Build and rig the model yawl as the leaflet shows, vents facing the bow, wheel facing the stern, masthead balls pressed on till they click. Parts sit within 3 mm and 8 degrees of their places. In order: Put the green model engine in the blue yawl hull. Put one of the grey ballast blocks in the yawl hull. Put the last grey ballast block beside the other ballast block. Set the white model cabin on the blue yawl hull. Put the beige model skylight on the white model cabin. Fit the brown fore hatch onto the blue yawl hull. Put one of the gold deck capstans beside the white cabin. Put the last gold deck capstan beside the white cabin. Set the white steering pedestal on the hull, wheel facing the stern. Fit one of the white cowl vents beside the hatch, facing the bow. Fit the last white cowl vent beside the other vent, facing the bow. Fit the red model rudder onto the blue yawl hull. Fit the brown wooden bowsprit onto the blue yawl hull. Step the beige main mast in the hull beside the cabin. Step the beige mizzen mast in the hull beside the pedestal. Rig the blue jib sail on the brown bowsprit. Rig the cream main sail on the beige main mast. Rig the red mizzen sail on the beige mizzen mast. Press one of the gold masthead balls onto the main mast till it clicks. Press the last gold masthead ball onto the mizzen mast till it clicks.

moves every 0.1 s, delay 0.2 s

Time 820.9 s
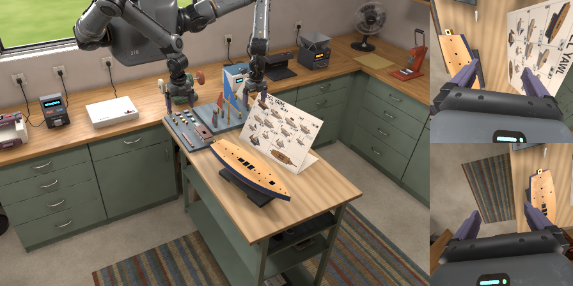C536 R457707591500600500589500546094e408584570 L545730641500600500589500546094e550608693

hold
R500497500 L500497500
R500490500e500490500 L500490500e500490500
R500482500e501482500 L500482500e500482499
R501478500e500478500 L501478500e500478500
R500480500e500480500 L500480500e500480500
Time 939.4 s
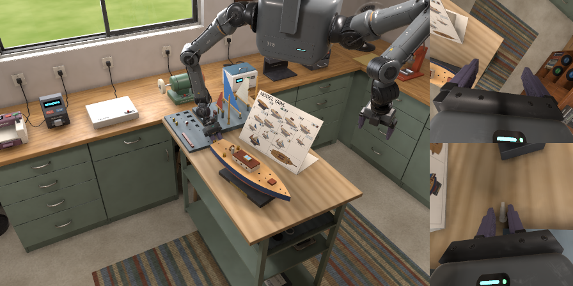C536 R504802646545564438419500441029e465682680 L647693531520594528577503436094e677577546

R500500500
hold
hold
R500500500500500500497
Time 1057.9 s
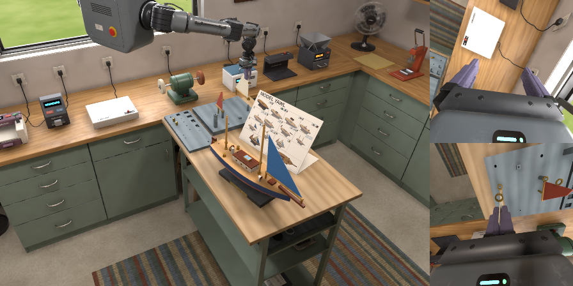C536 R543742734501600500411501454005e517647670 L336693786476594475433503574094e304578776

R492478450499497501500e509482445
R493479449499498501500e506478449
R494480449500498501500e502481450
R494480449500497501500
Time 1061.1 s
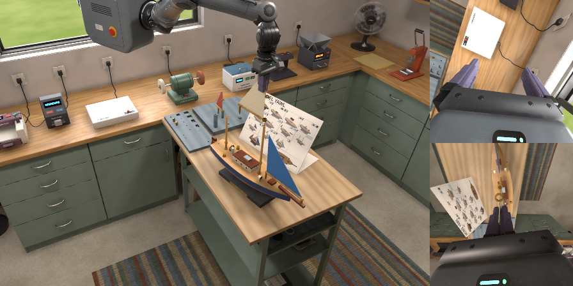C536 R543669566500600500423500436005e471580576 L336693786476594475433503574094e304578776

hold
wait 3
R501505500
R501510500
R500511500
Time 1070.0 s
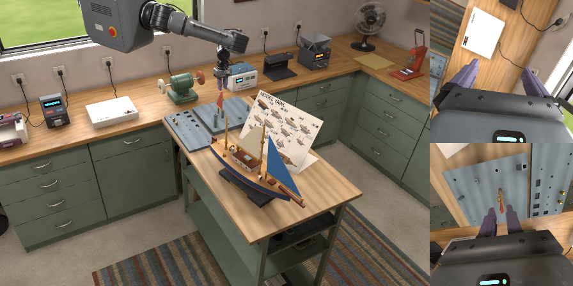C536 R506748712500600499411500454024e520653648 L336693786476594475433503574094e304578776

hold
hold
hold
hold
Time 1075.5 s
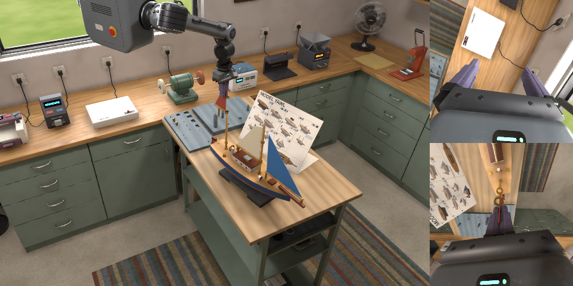C536 R505701610500600500423500436005e459598564 L336693786476594475433503574094e304578776

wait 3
R500502500
R500505500
R500506500
R500506500e502507499
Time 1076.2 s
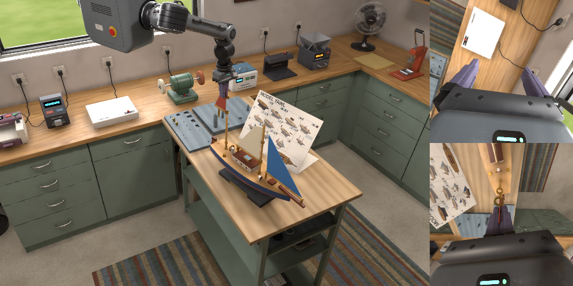C536 R505701610500600500423500436005e459598564 L336693786476594475433503574094e304578776

R500507500e502506499
R501508500
R500509499
R500508500
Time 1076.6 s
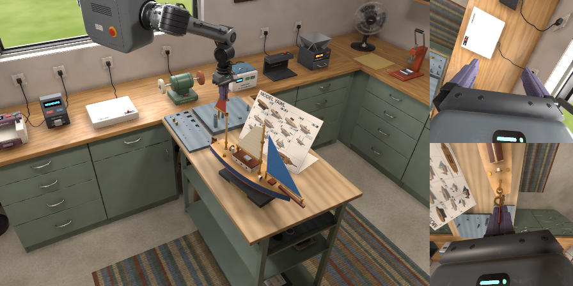C536 R505705610500600500423500436005e460600563 L336693786476594475433503574094e304578776

R500505500
hold
hold
hold
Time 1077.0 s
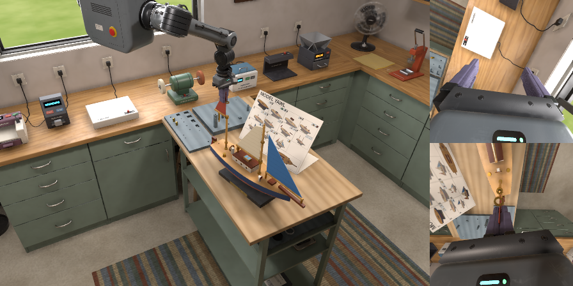C536 R505708610500600500423500436005e462601564 L336693786476594475433503574094e304578776

R500506500
R500514500
R500523500
R500528500
R500528500e513514501
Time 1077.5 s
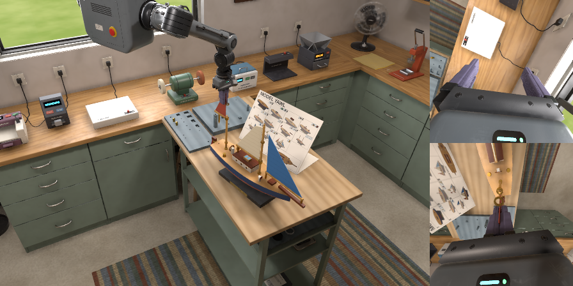C536 R505711609500600500423500436005e463602564 L336693786476594475433503574094e304578776

R500525500e511513501
R500519500e508509501
R500513499
R500509500
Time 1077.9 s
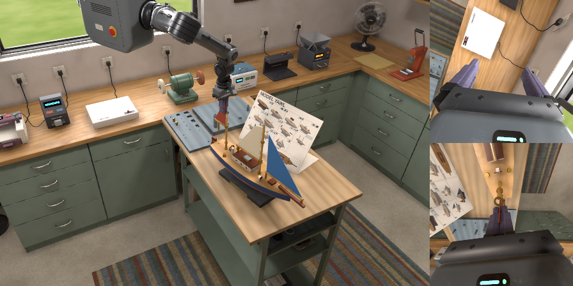C536 R505721610500600500423500436005e469607564 L336693786476594475433503574094e304578776

R500507500
R500504500
hold
hold
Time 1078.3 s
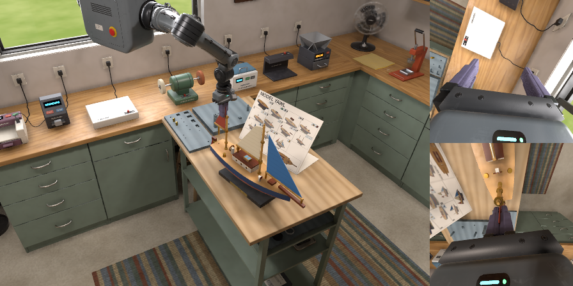C536 R505728609500600500423500436005e472609565 L336693786476594475433503574094e304578776

R500505500
R500510500
R500517500
R500521500
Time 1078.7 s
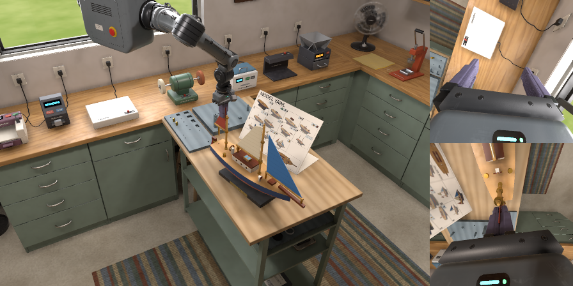C536 R505729609500600500423500436005e472609565 L336693786476594475433503574094e304578776

R500519501
R500514500
R500511499e504506501
R500509500e502507500
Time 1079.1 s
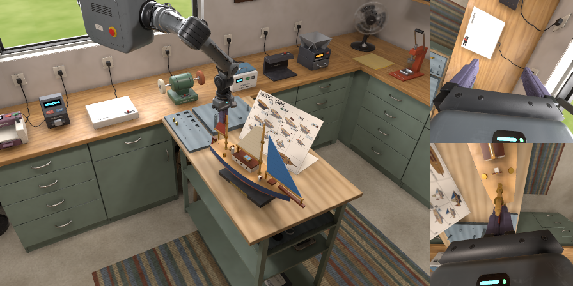C536 R505737610500600500423500436005e478613567 L336693786476594475433503574094e304578776

R500507501e503506501
R500506500e504503502
hold
R500501500
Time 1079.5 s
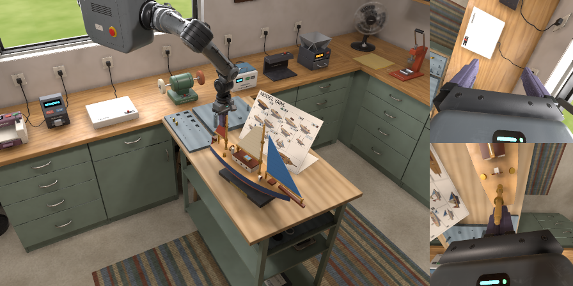C536 R505741610500600500423500436005e479615567 L336693786476594475433503574094e304578776

hold
hold
R500503500
R500505500500500500519
R500504500
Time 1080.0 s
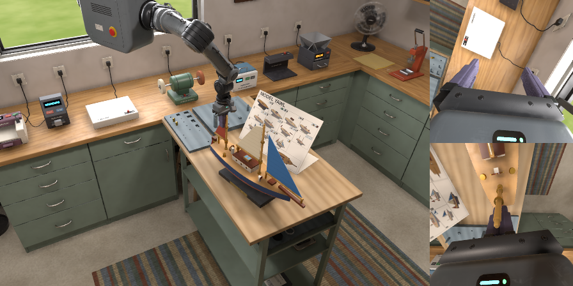C536 R505742609500600500423500436005e480616568 L336693786476594475433503574094e304578776

hold
hold
hold
hold
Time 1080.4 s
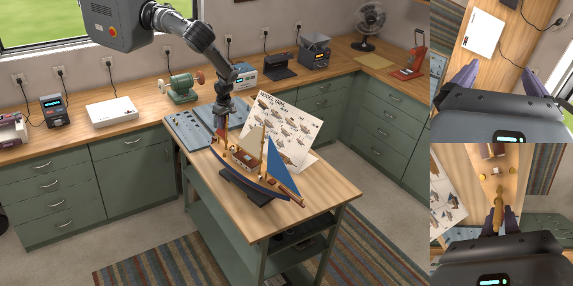C536 R505744609500600500423500436024e481616568 L336693786476594475433503574094e304578776

R500499500
R500493500
R500486500
R500478500
R500469500
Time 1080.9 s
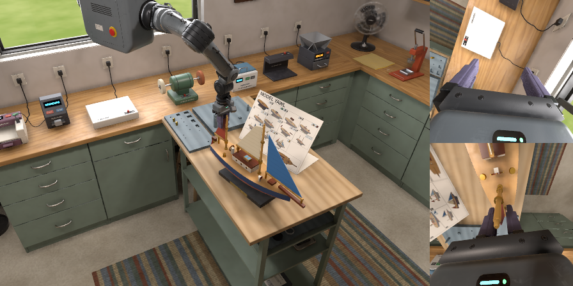C536 R505742610500600500423500436024e480615568 L336693786476594475433503574094e304578776

R500459500e477484492
R498457503e476485492
R488480515500502500500
R476508528500504500504
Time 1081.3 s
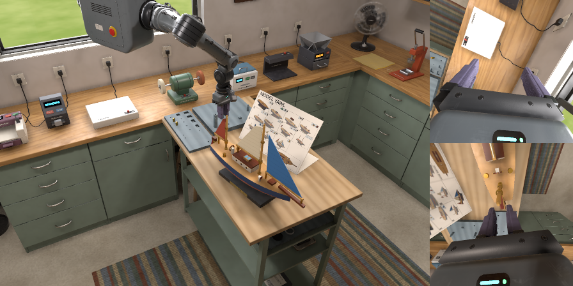C536 R505726610501600500423500437024e473609565 L336693786476594475433503574094e304578776

R471523536500507501500
R471525536500508500500e534523514
R471526536500508500500
R471527535501509500500
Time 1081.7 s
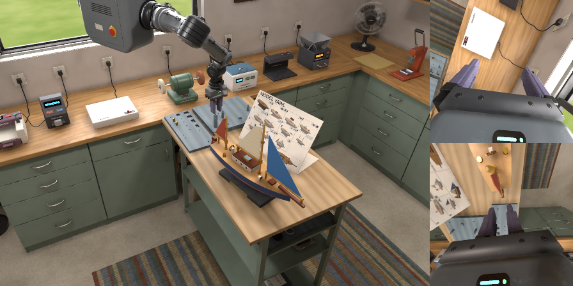C536 R495729622500600499418500443028e477611567 L336693786476594475433503574094e304578776

R473526535501509500500
R472526534500509500500
R473527535500509500500
R473528536500510501500
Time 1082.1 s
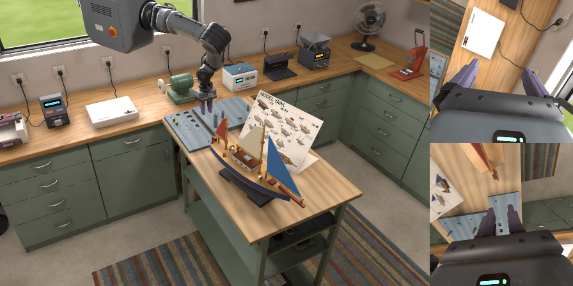C536 R484740636500600500412500453028e496622578 L336693786476594475433503574094e304578776

R473528536500511501500e534538565
R473528536500512500500e523541563
R471528535500513500500e513543563
R474527536501513500500e504540562
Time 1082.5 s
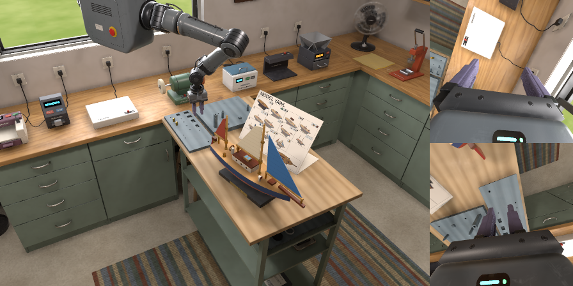C536 R471754653500600500405500469028e515637605 L336693786476594475433503574094e304578776

R474528535500513500500
R474528535500513500500
R472527535500512501500
R472527534500511500500
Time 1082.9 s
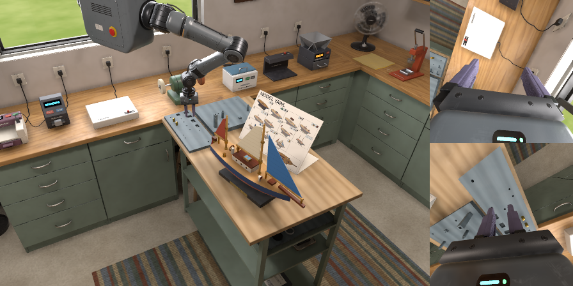C536 R461765667501600500401501486028e518655633 L336693786476594475433503574094e304578776

R472528534500509500500
R472527533500505500500e475528537
R475525531500502500500e475523534
R478522528e477519527
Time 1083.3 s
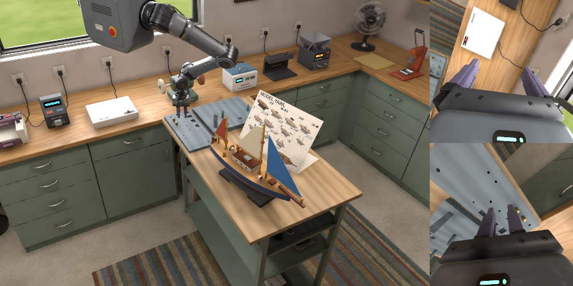C536 R449778683500600500400500503028e510671652 L336693786476594475433503574094e304578776

R484517518e483514517
R491511510e490508510
R497505504
R499501501
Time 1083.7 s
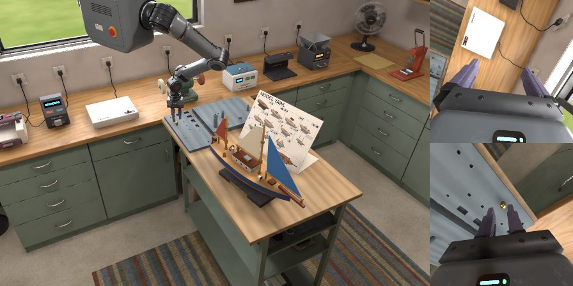C536 R439788695500600500400500505028e499680664 L336693786476594475433503574094e304578776

hold
hold
R500505500
R500512500
R500520500
